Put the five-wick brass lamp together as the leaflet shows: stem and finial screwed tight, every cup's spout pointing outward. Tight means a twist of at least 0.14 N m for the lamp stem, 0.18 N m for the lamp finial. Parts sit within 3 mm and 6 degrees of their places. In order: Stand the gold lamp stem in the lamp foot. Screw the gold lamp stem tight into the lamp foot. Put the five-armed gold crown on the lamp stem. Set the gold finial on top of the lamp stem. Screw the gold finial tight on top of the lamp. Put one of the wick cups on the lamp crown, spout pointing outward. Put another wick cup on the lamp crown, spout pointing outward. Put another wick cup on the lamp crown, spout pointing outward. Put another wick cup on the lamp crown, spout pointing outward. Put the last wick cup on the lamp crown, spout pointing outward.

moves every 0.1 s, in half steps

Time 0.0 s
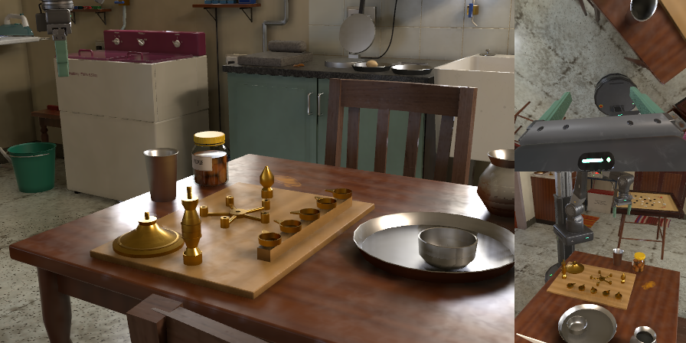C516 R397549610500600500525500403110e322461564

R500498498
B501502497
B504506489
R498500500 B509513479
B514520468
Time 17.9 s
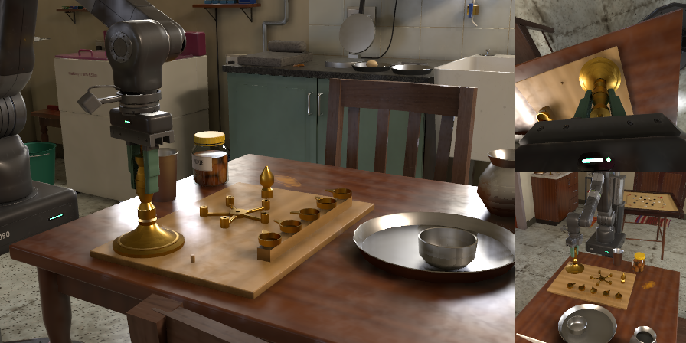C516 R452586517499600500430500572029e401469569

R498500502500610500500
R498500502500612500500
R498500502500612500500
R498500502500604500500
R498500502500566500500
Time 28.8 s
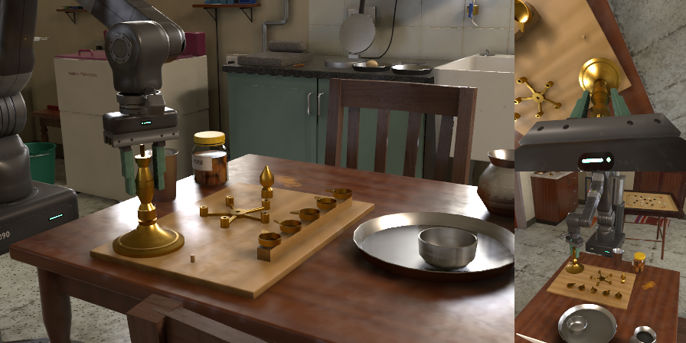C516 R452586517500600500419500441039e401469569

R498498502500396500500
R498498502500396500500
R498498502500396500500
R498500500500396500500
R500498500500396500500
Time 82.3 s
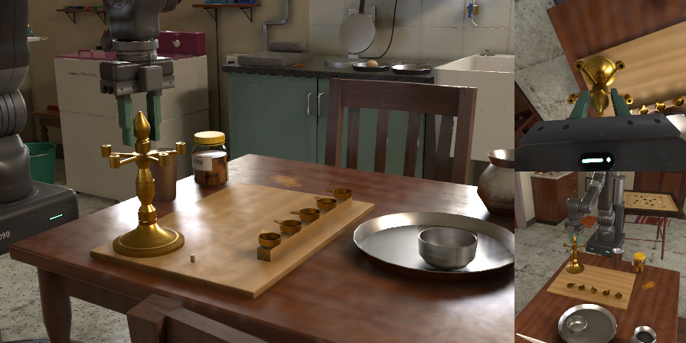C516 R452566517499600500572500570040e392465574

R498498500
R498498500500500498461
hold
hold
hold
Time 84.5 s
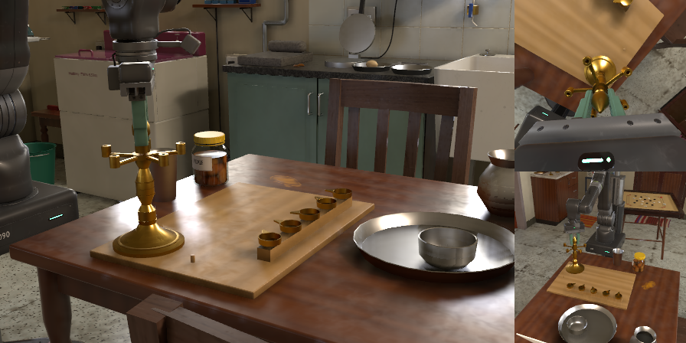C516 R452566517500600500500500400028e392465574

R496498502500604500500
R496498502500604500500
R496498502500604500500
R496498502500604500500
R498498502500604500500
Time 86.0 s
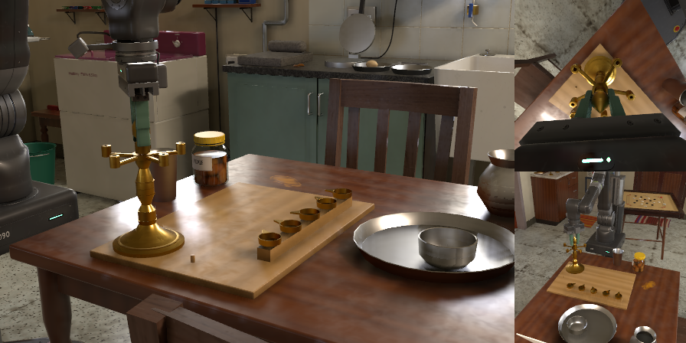C516 R452566517500600500478500598028e392465574

R498498502500604500500
R498498502500598500514
R498498502500562500511
R498498502500522500500
hold
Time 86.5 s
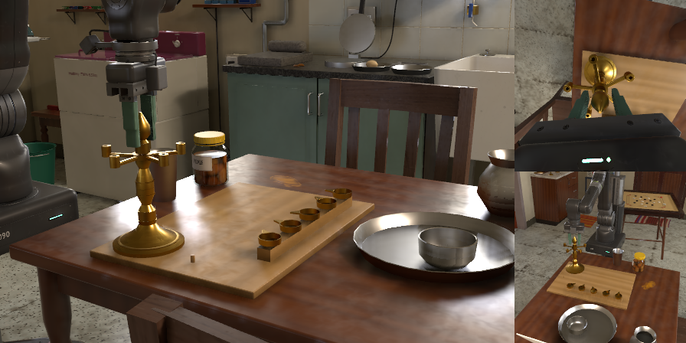C516 R452566517500600500535500594042e392465574

hold
hold
hold
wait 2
R500500500500458500500
R500500500500414500500
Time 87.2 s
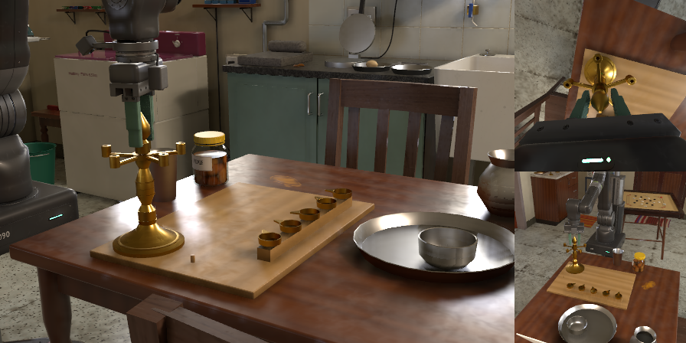C516 R452566517500600500514500599039e393465574

R498498500500396500500
R498498502500396500500
R498498502500396500500
R498498500500396500500
R498498500500396500500
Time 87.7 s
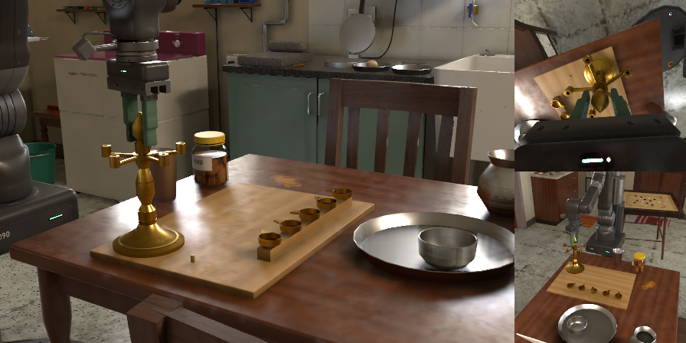C516 R452566517499600500426500567039e393465574

R498500500500396500500
R500500500500396500500
R500498500500396500500
R498498502500396500500
R498498502500396500500
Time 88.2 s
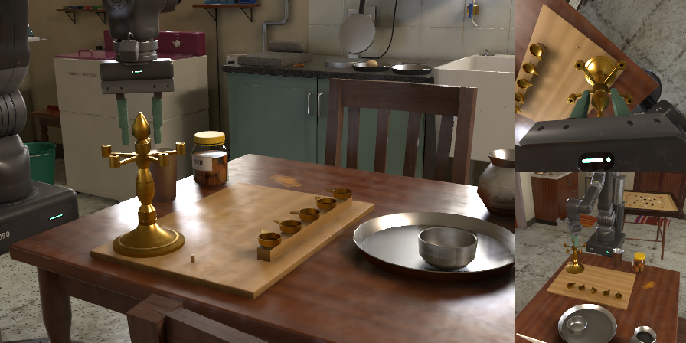C516 R452566517500600500403500476039e392465574

R498498500500396500500
R498498500500396500500
R498500502500396500500
R498500502500396500500
R498498500500396500500
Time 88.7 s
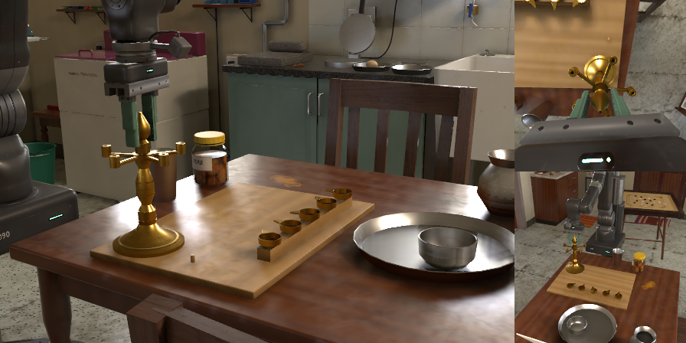C516 R452566517500600500465500406039e392465574

R498498500500396500500
R498498502500396500500
R500500502500396500500
R500500500500396500500
R498498500500396500500
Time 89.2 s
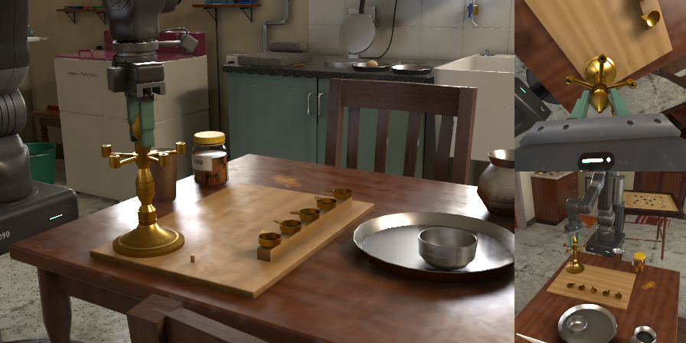C516 R452566517500600501558500418039e393465574

R498498502500396500500
R498498502500396500500
R498500500500396498500
R498498500500396498500
R498498502498396500500
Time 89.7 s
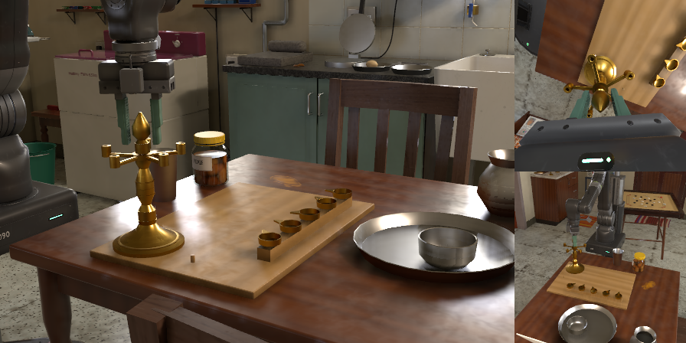C516 R452566517500600501600500502039e392465574

R498498502498396500500
R498500500500396500500
R498498500500402500500
R500498502500438500500
R498498502
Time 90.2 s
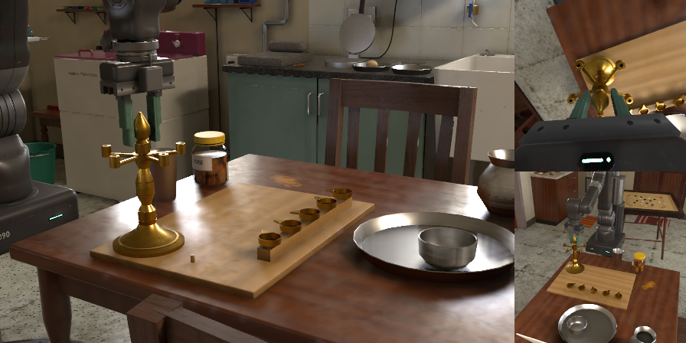C516 R452566517500600500571500570039e393465574

R498500500
R498500500500500500461
hold
hold
hold
hold
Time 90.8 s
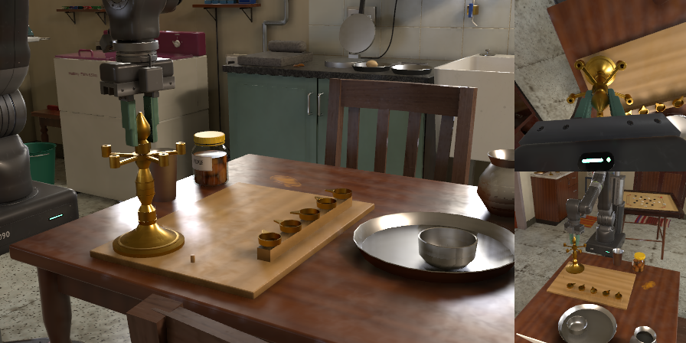C516 R452566517499600500571500571028e393465574

hold
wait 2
R498498500500544498500
R498498500500588498500
R498498502500604500500
R498498502500602500500
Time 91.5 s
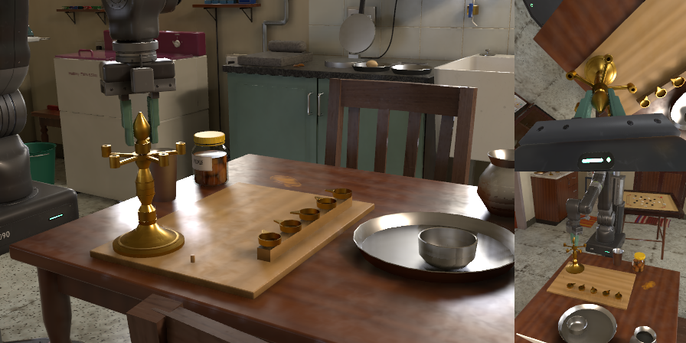C516 R452566517500600500596500527028e392465574

R498498502500604500500
R498498500500604500500
R498498500500604500500
R498498500500604500500
R498498502500604500500
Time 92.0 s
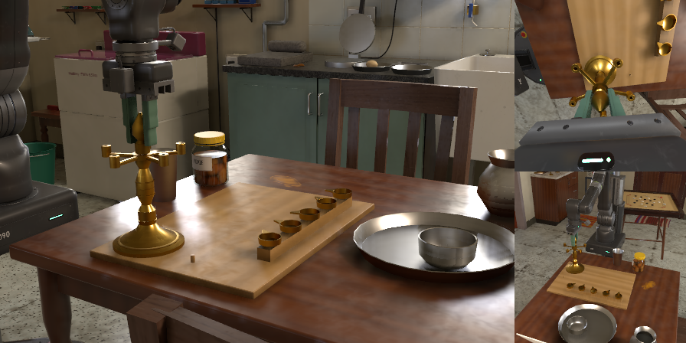C516 R452566517500600500582500443028e393465574

R498498502500604500500
R498498500500604498500
R498498500500604498500
R500498500500604500500
R498498500500606500500
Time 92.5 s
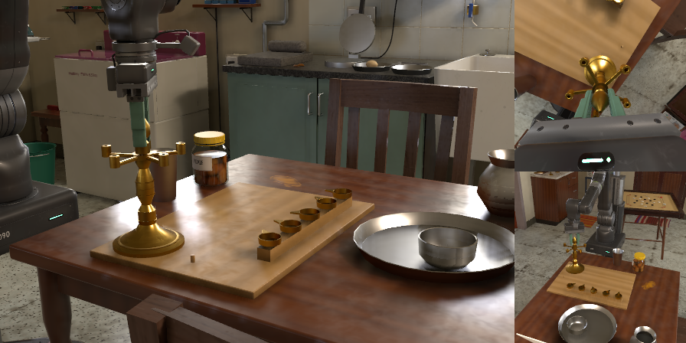C516 R452566517500600500500500400028e393465574

R498498500500606500500
R498498500500604500500
R498498500500604500500
R498498500500604500500
R498498500500604500500
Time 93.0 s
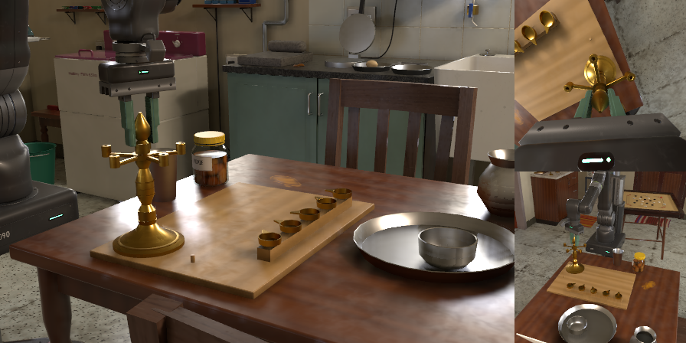C516 R452566517500600500417500444028e392465574

R498498500500604500500
R498498500500604500500
R498498500500604500500
R498498500500604500500
R498498500500604500500
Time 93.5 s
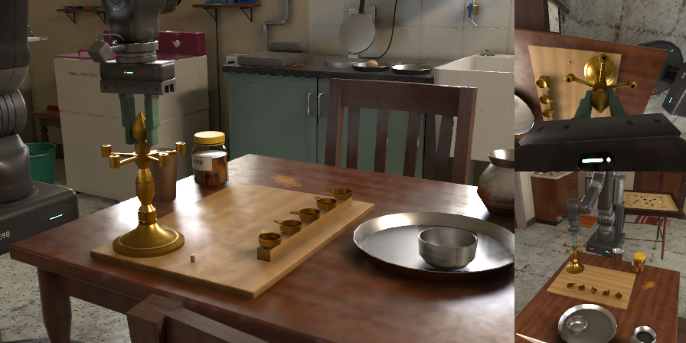C516 R452566517500600500411500546028e393465574

R498498500500604500500
R498498500500604500500
R498498500500604500500
R498498500500604500500
R498498500500606500500
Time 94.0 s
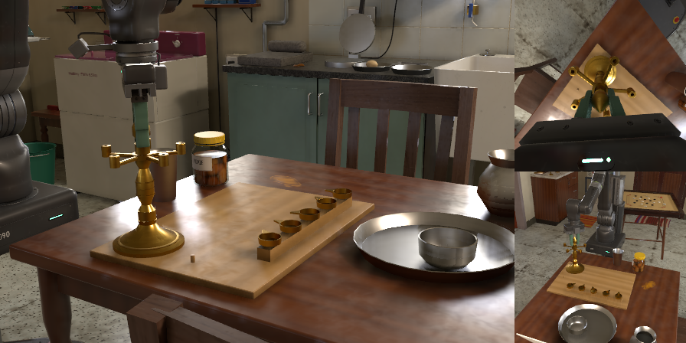C516 R452566517500600500488500599028e393465574

R498498500500598500515
R498498500500560500511
R498498500500522500500
hold
hold
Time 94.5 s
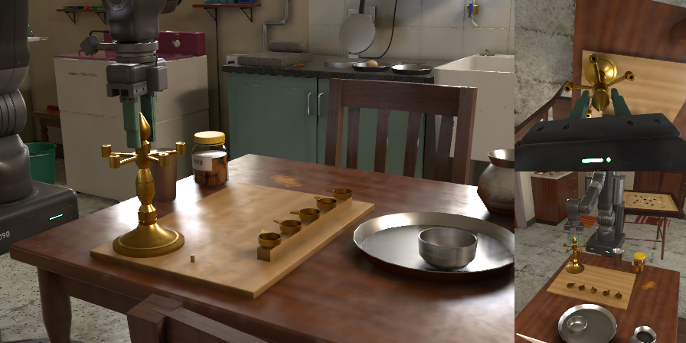C516 R452566517500600500535500594043e393465574

hold
hold
hold
R498498502500458500500
R498498502500414500500
R498500502500398500500
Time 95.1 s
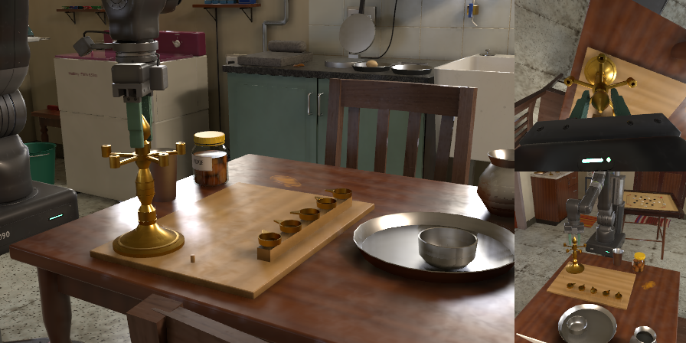C516 R452566517500600500514500599039e393465574

R498500502500398500500
R500498502500396500500
R500498502500396500500
R498498500500398500500
R498500500500398500500
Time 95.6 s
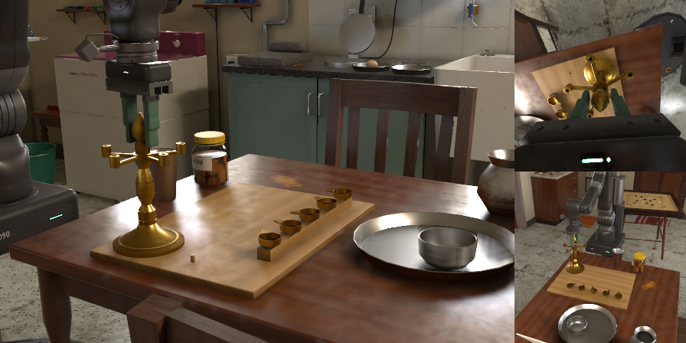C516 R452566517500600500420500561039e393465574

R498498502500396500500
R498498502500396500500
R498498502500398500500
R498500500500404500500
R498500500500440500500
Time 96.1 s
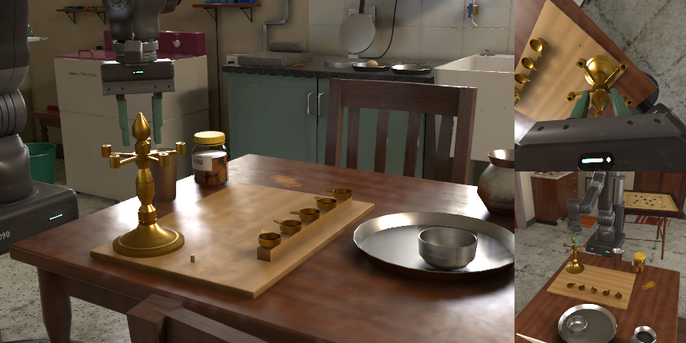C516 R452566517500600500404500471039e392465574

R498498500500478500500
hold
R498498502500500500461
hold
hold
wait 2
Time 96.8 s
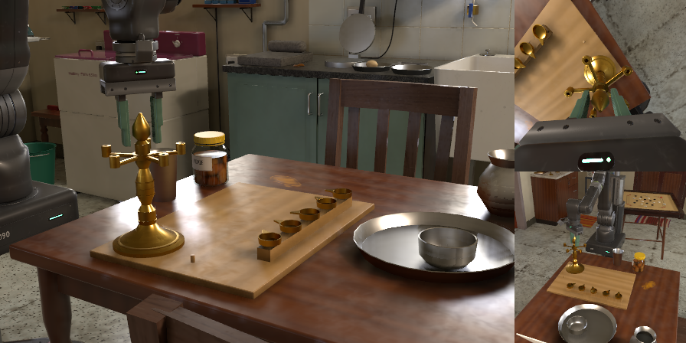C516 R452566517500600500408500462039e392465574

hold
hold
hold
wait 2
R500500500500540500500
R500500500500580500500
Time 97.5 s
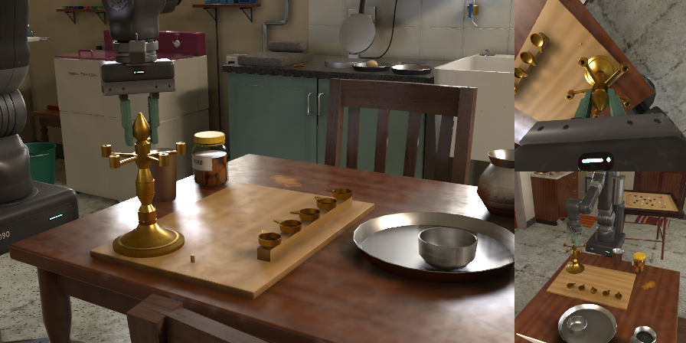C516 R452566517500600500402500481029e393465574

R500500500500594500500
R498500500500594500500
R498502500500594500500
R498502500500594500500
R498502500500594500500
